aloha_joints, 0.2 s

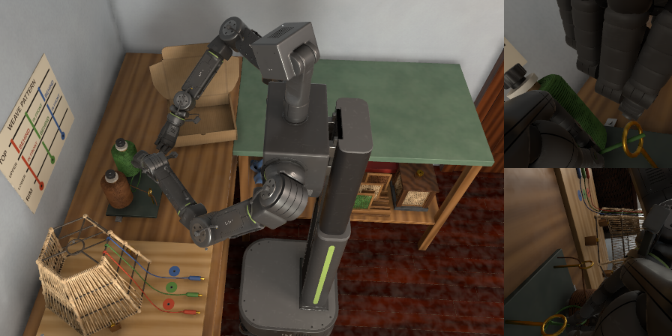R joints 93 58 -127 106 -31 8 60, 511 -176 131, 57 12 -81, -9 99 9, 8, tips 13 25 105, 13 53 105, 5 37 63, -8 34 55, -18 33 50. L joints 39 0 -51 73 26 -48 14, 563 -137 91, 9 -24 -97, -77 60 -22, 0, tips 12 -35 106, 14 -43 105, 6 -37 57, -8 -35 50, -18 -34 45. Torso joints 791. Base. Camera 105 819 1358, 5 -61 -79, -100 -7 0
[0.679, -0.006, -0.899, 1.269, 0.456, -0.843, 0.244, 0.00, 0.012, -0.035, 0.106, 0.014, -0.043, 0.105, 0.006, -0.037, 0.057, -0.008, -0.035, 0.050, -0.018, -0.034, 0.045, 1.618, 1.013, -2.224, 1.855, -0.534, 0.136, 1.044, 0.10, 0.013, 0.025, 0.105, 0.013, 0.053, 0.105, 0.005, 0.037, 0.063, -0.008, 0.034, 0.055, -0.018, 0.033, 0.050, 0.791, 0.000, 0.000, 0.000]

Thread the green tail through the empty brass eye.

[0.712, 0.000, -0.930, 1.240, 0.602, -0.821, 0.107, 0.00, 0.013, -0.043, 0.103, 0.015, -0.035, 0.103, 0.005, -0.037, 0.057, -0.008, -0.034, 0.051, -0.018, -0.033, 0.046, 1.618, 1.013, -2.224, 1.855, -0.534, 0.136, 1.044, 0.10, 0.013, 0.025, 0.105, 0.013, 0.054, 0.105, 0.005, 0.037, 0.062, -0.008, 0.034, 0.055, -0.018, 0.033, 0.050, 0.791, 0.000, 0.000, 0.000]
